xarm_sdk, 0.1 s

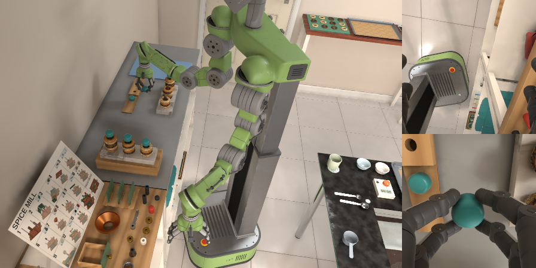R 386 -515 111, 1 -1 -100, -94 34 -1, 14, tips 19 -16 147, 18 14 147, -18 13 147, -18 -15 146. L 350 457 121, 0 0 -100, 97 -23 0, 126, tips 18 74 147, 18 -74 147, -18 -74 147, -18 74 147. Base. Camera 546 1088 1311, -22 -68 -70, -97 24 7
right.set_servo_cartesian([386.3, -515.4, 110.6, -179.2, -0.3, -110.1])
right.set_gripper_position(97)
right.move_thumb(18.8, -16.2, 146.8)
right.move_index(18.4, 14.1, 146.6)
right.move_middle(-18.4, 13.3, 146.7)
right.move_ring(-18.4, -15.5, 146.4)
left.set_servo_cartesian([349.7, 456.7, 121.0, -179.9, 0.1, 76.8])
left.set_gripper_position(850)
left.move_thumb(18.4, 74.0, 146.6)
left.move_index(18.4, -74.1, 146.5)
left.move_middle(-18.4, -74.1, 146.5)
left.move_ring(-18.4, 74.1, 146.5)
base.move(0.0, 0.0, 0.0)

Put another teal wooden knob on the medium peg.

right.set_servo_cartesian([337.0, -516.6, 130.2, -179.9, -0.2, -110.1])
right.set_gripper_position(0)
right.move_thumb(18.4, -11.0, 145.3)
right.move_index(18.4, 6.9, 143.7)
right.move_middle(-18.4, 6.7, 144.3)
right.move_ring(-18.4, -8.8, 143.9)
left.set_servo_cartesian([350.0, 456.7, 120.9, -179.9, 0.1, 76.8])
base.move(0.1, 0.1, 0.0)
